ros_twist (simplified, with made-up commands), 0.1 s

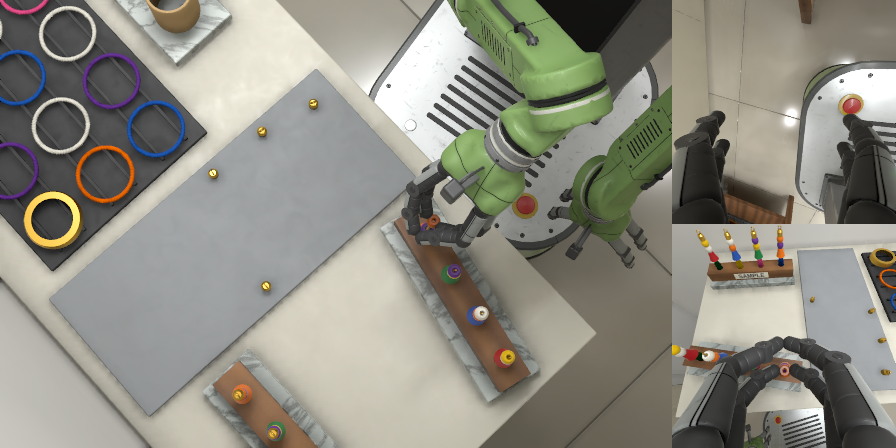R 387 17 933, 62 -15 -77, -23 -97 0, 0, tips 18 -7 146, 18 7 146, -18 13 147, -18 -13 147. L 139 240 393, -2 20 -98, 0 -98 -20, 126, tips 18 74 147, 18 -74 147, -18 -74 147, -18 74 147. Base. Camera 589 38 2146, -11 -9 -99, -59 81 0

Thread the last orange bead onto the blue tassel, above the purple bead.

right_twist: {linear: {x: 0.018, y: 0.002, z: -0.008}, angular: {x: 0.00, y: 0.00, z: 0.00}}
right_gripper: {position: 0.000}
right_thumb: {thumb_x: 0.000, thumb_y: 0.000, thumb_z: 0.000}
right_index: {index_x: 0.000, index_y: 0.000, index_z: 0.000}
right_middle: {middle_x: 0.000, middle_y: 0.000, middle_z: 0.000}
right_ring: {ring_x: 0.000, ring_y: 0.000, ring_z: 0.000}
left_twist: {linear: {x: 0.000, y: 0.000, z: 0.000}, angular: {x: 0.00, y: 0.00, z: 0.00}}
left_gripper: {position: 0.126}
left_thumb: {thumb_x: 0.000, thumb_y: 0.000, thumb_z: 0.000}
left_index: {index_x: 0.000, index_y: 0.000, index_z: 0.000}
left_middle: {middle_x: 0.000, middle_y: 0.000, middle_z: 0.000}
left_ring: {ring_x: 0.000, ring_y: 0.000, ring_z: 0.000}
cmd_vel: {linear: {x: 0.000, y: 0.000}, angular: {z: 0.00}}
